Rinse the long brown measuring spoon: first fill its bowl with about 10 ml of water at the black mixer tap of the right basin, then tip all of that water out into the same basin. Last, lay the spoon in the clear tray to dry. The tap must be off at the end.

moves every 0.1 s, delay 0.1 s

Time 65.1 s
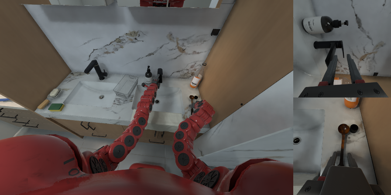C552 R599682370513582556597500477034e555633298 L524639418532514594501401514031e487628305

R499499500500500500466
hold
hold
hold
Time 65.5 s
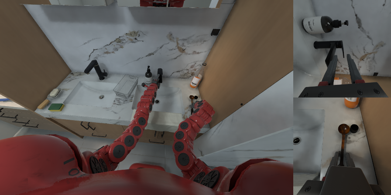C552 R599683370513582556597500477016e555633298 L524639418532514594501401514031e487628305

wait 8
R499497499
R499493499
R499487499
R496477500
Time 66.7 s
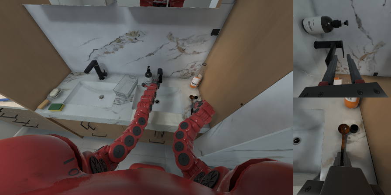C552 R599682370513582556597500477009e555633298 L524640418532514594501401514031e487628305

R494469502
R492467503
R492471504
R493481502
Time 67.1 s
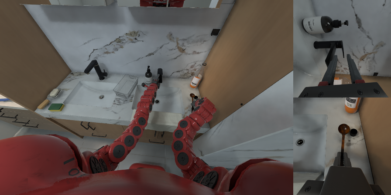C552 R598675370513582556597500477009e553630299 L524640418532513594501401514031e487628305

hold
hold
R500497500
hold
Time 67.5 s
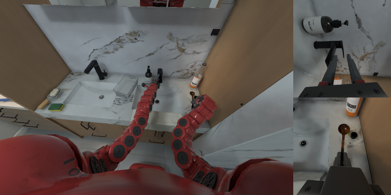C552 R596670371513582556597500478009e552627301 L524640418532514594501401514031e487628305

hold
hold
R495499503501498499500 L500499500500500500492
R489499509501495499500 L501500502
R478500519501490499500 L503501506
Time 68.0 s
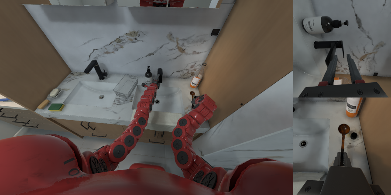C552 R596670372512582556598500478009e552627301 L524640418532514594501401514031e487629305

R467501529500485499500 L504499510
R454502537500479499500 L505497514
R444501540500475499500 L505496517
R436501539500471500500 L505497517
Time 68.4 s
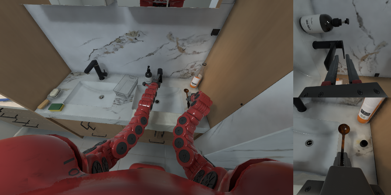C552 R586671381505582557600498494009e552626303 L526640421532514594501401514023e488631309

R432499536499469501500 L505498516500500500500
R429498529497468502500 L505500514
R426498522495467503500 L504499513
R430498513494469503500 L504500512
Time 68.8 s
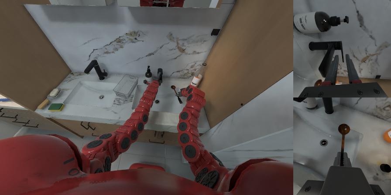C552 R565671393486583554596499527009e556622309 L528640427533514594501401514023e488632315

R437498505493472503500 L502500510
R452498499494479503500 L501499508
R466497497496486502500 L500497505
R481497497497492502500
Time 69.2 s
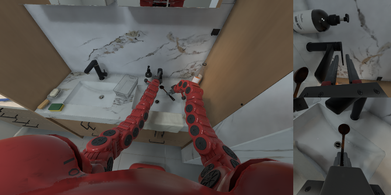C552 R546671396471586541585503553009e563613316 L529640430533514594501401514023e488631319

L499498500500500500478
hold
hold
L499499498
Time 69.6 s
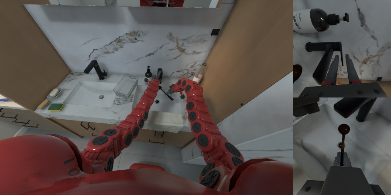C552 R543671395467587538582506557009e565610319 L529640431533514594501401514014e488631320

R499499498
hold
hold
hold
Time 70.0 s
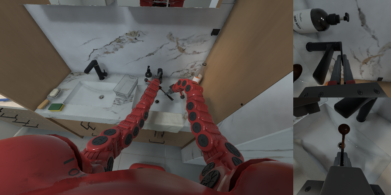C552 R543671395467586538582506557009e565610319 L530640431533515593501401515006e488630320

hold
R499498499
hold
hold
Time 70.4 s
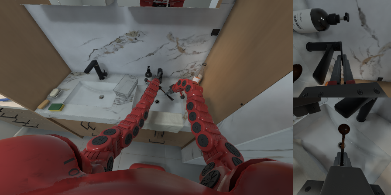C552 R543671396467586538582506557009e565610319 L530640432533515593501401515006e488630321

L498498498
hold
hold
hold
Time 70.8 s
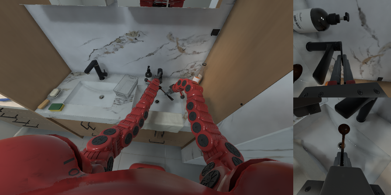C552 R543671396467586538582506557009e565610319 L530640432533515593501401515006e488630321

hold
R499497497
hold
hold
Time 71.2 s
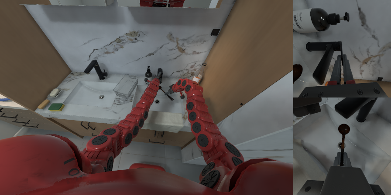C552 R543671396467586538582506557009e565610319 L530640431533515593501401516006e488630321

L498496499502500499504
L498495499
L498494499
hold
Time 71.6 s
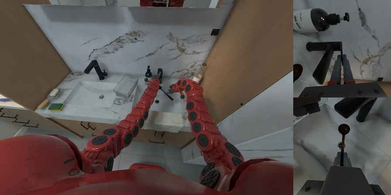C552 R543671395467587538582506557009e565610319 L530640431532515593501401516006e488630321

R499497497
hold
L498496499
hold
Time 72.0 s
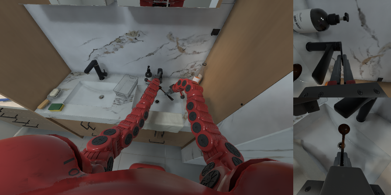C552 R543671395467587538582506557009e565610318 L529640431532515593501401516006e488630320

hold
L498496499502500500504
hold
hold
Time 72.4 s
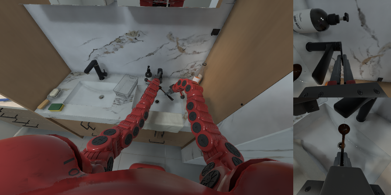C552 R543671395467587538582506557009e565610318 L529640431532515594501401515006e488630320

hold
hold
hold
hold
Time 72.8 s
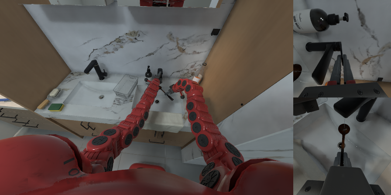C552 R543671395467587538582506557009e564610318 L529640431532515594501401515006e488630320

hold
hold
hold
hold
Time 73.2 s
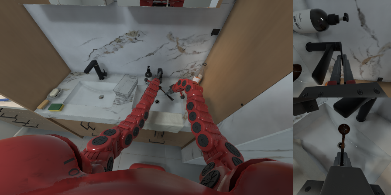C552 R543671395467587538582506557009e564610318 L529640431532515594501401515006e488630320

hold
hold
hold
hold
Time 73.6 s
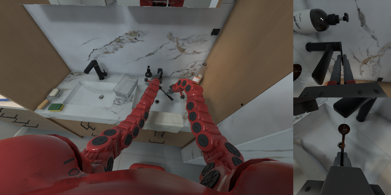C552 R543671395467587538582506557009e564610318 L529640431532515594501401515006e488630320

hold
hold
hold
hold
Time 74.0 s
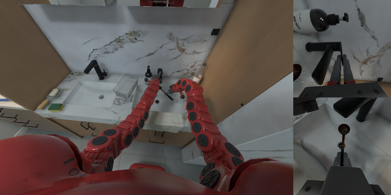C552 R542671395467587538582506557009e565610319 L529640431532515594501401515006e488630320

R499499499
hold
hold
hold
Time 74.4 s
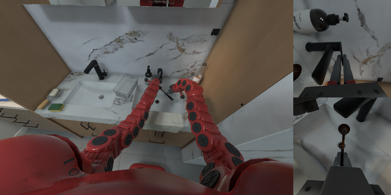C552 R542671395467587538582506557009e564610319 L529640431532515594501401515007e488630320

hold
hold
hold
hold
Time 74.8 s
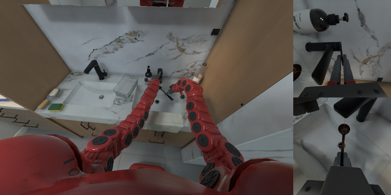C552 R542671395467586538582506557009e565610319 L529640431532515594501401515007e488630320

hold
hold
hold
hold
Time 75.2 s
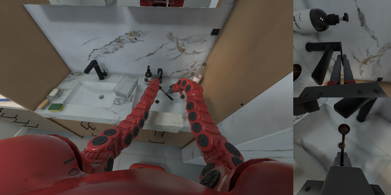C552 R542671395467586538582506557009e565610319 L530640431532514593501401515007e488630321

L498496498
hold
hold
hold
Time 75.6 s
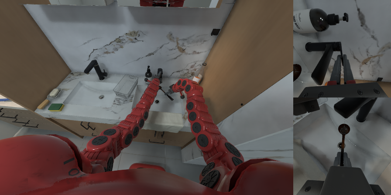C552 R543671395467586538582506557009e565610319 L530640432533515593501401515007e488630321

hold
hold
hold
L498497498501500500504
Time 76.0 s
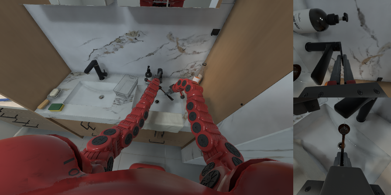C552 R543671395467586538582506557009e565610319 L530640432533515593501401515007e488630321

hold
hold
hold
hold
